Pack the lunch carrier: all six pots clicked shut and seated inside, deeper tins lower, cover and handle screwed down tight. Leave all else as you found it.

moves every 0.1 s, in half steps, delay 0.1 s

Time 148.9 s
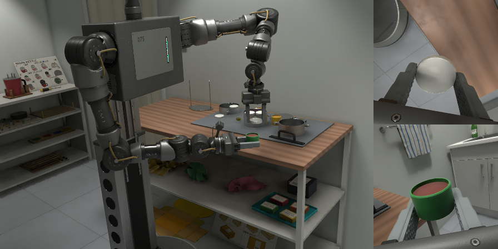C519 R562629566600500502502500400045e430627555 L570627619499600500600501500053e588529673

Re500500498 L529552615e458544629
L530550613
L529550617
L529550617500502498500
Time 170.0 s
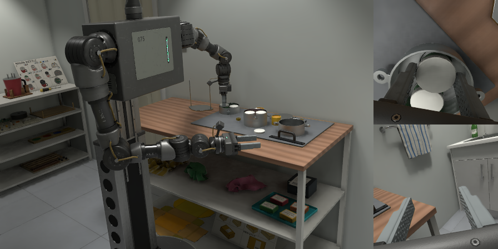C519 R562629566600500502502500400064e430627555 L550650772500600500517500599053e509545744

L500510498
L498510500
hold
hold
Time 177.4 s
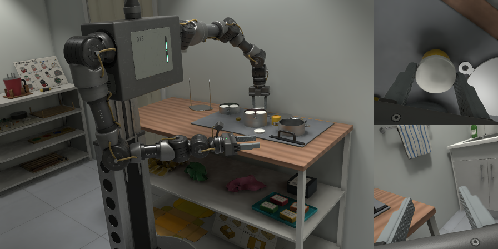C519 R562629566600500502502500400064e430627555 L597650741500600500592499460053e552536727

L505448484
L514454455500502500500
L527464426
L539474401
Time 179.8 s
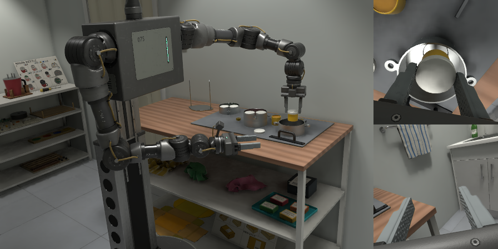C519 R562629566600500502502500400064e430627555 L625638672500600500590500456053e576546700

L500546500
L498538500
L498526500
L500516500
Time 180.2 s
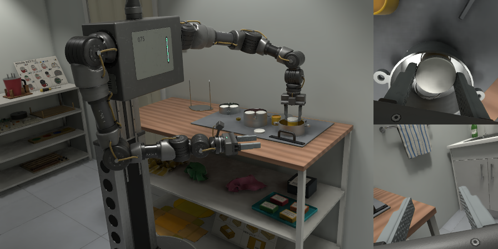C519 R562629566600500502502500400064e430627555 L624647672500600500590500456053e577550698

L500510498
L498510500
hold
L500502500
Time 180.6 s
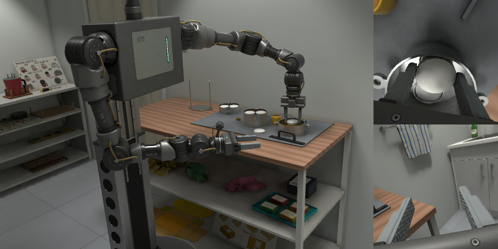C519 R562629566600500502502500400064e430627555 L624649672500600500590500456053e577551697

hold
hold
L500500500
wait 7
L500500500500500500510
L500500500500500500508
hold
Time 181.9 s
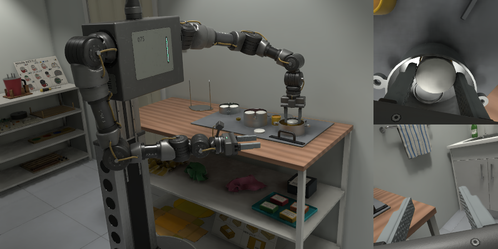C519 R562629566600500502502500400064e430627555 L624649672500600500590500456053e577551697

hold
L500496500
L500484498
L500470500
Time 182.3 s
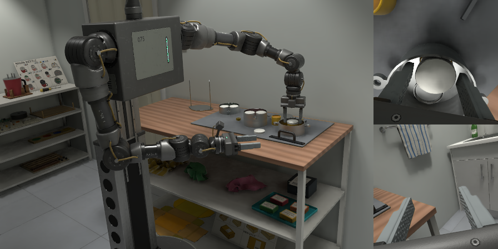C519 R562629566600500502502500400064e430627555 L624648672500600500590500456061e577551697

L496462502500504500500
L487462509500510500500
L470470523500522500500
L450478540500540500500
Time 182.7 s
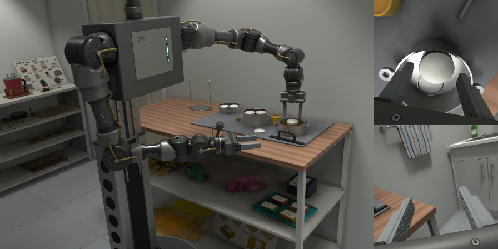C519 R562629566600500502502500400064e430627555 L623641673500600500588500452061e574546703

L424484559500560500500
L405488573500574500500
L394488581500582500500
L394488581500584500500
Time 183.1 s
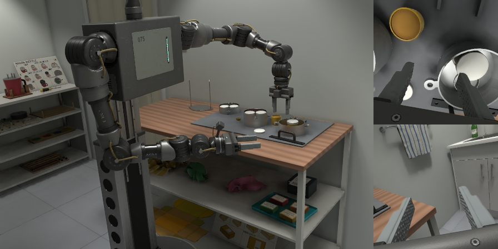C519 R562629566600500502502500400064e430627555 L607638686500600500558500419061e561539720

L398488577500582502500
L405490571500576502500
L418492561500566502500e434460544
L435494550500552500500e445470533
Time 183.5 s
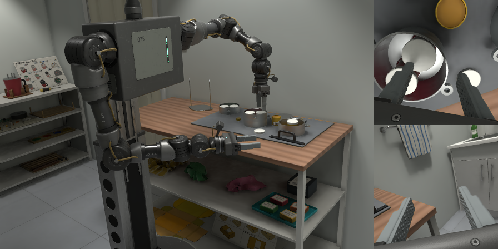C519 R562629566600500502502500400064e430627555 L587636701500600500506500400061e546529732

L454496536498536500500
L474496522498522500500
L487498509500512500500
hold
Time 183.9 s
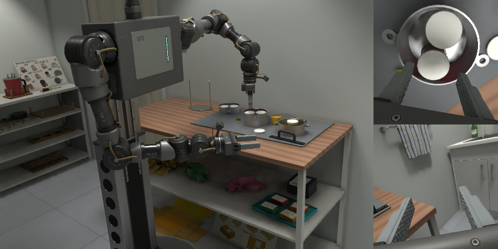C519 R562629566600500502502500400064e430626555 L578635708500600499482500402061e539525735

L500500500
hold
hold
L500510500
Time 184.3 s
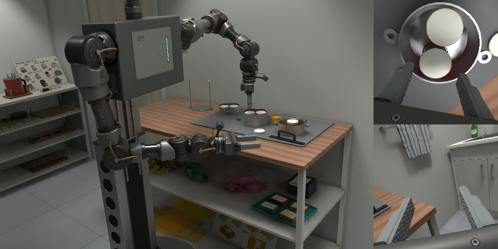C519 R562629566600500502502500400064e430627555 L578635708500600500481500402061e539525735

L500524500
L500536500
L500538500
L500532500
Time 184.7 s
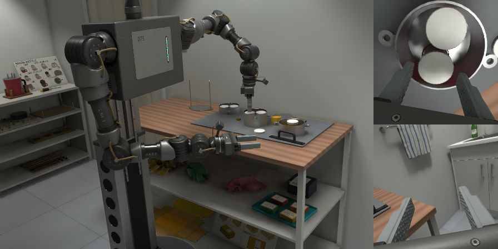C519 R562629566600500502502500400064e430627555 L578641708500600500481500402061e543527733

L500524500
L500514500
L498506498500500500480
hold
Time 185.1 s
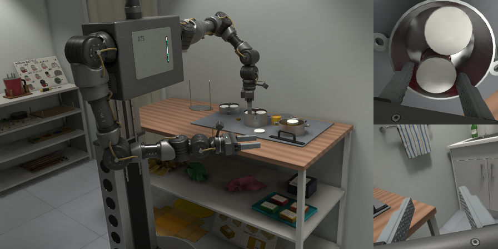C519 R562629566600500502502500400064e430627555 L578645708500600500481500402061e545529732

L500500500
hold
hold
L500492500
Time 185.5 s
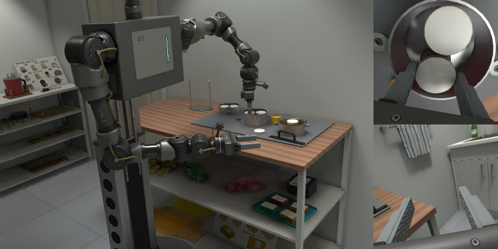C519 R562629566600500502502500400064e430627555 L578645708500600500481500402053e545529732

L500478500
L500460500
L498444498
L498432500
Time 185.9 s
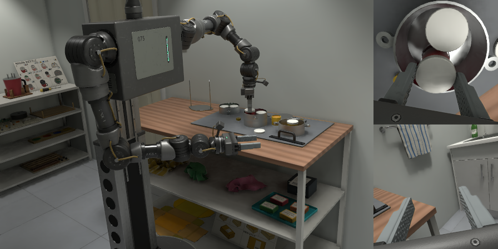C519 R562629566600500502502500400064e430627555 L578638708500600500481500402053e541526734

L498428500
L499428492500502502500e473486512
L498430480500506502500
L499448448500514500500
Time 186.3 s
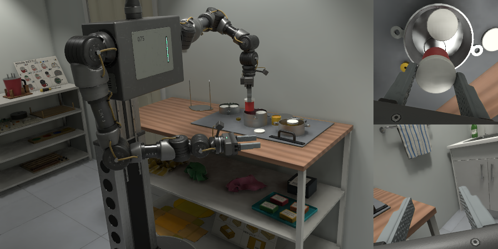C519 R562629566600500502502500400064e430627555 L578623706500600500480500402053e535522737

L495474407500524500500
L493494379500532500500
L494498371500536500500
L494498373500536502500
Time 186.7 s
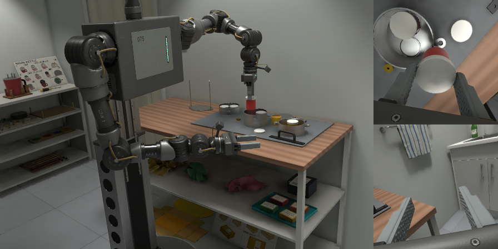C519 R562629566600500502502500400064e430627555 L577620685500600500460500408053e546527731

L490496371500534502500
L492494395500528500500
L495494427500520500500
Re500502500 L496496455500512500500e533508467
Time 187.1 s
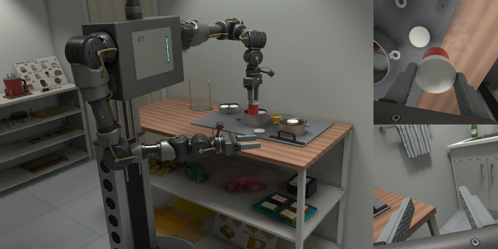C519 R562629566600500502502500400064e430627555 L575619663500600500442500418053e562537719

L495496465500510500500e529498473
L497494466500510500500e531492471
L497494464500510500500e529494469
L499494464500508500500e527494470
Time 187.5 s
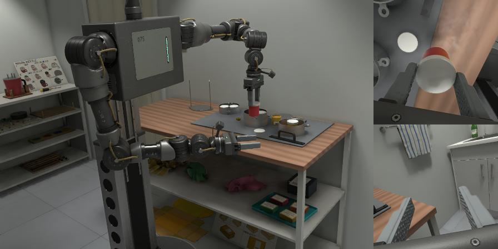C519 R562629566600500502502500400064e430627555 L575618656500600500437500423053e568536713

L495494443500514500500e541492450
L490490409500524500500e564480412
L485486380500534500500e578458375
L480482370500536500500e572438352
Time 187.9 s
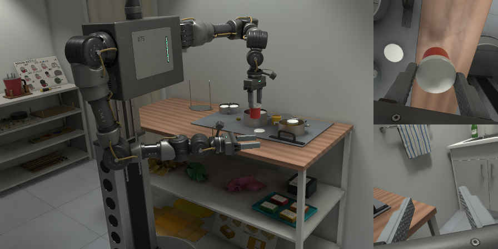C519 R562629567600500502502500400064e430627555 L573616639500600500425500434053e580532696

L476482373500534500500e556434351
L471482375500534500500e542446349
L471484379500534502500e527466358
L471484379498534502500e513474361
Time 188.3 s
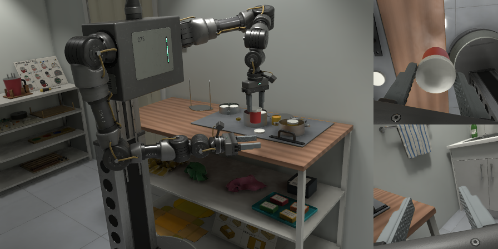C519 R562629566600500502502500400064e430627555 L568613613500600501411500454053e589521664

L471484375498534500500e499462357
L472484373498536500500e487462358
L471486377500534500500
L471490383500532500500
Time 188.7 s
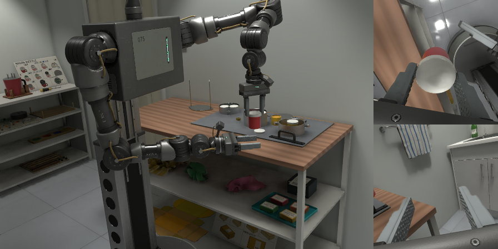C519 R562629566600500502502500400064e430627555 L562610587500600501403500478053e587514636

L475496397498528500500
L482500416498524500500
L486500436498518500500
L490500457500512500500
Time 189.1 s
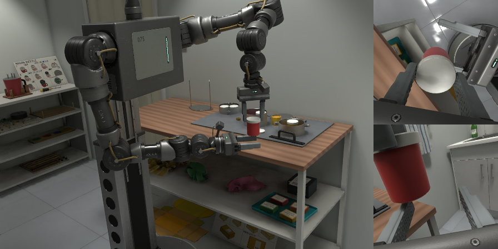C519 R562629566600500502502500400064e430627555 L558610569500600500400500495053e583515618

L494500475500508500500
L497500492
hold
hold
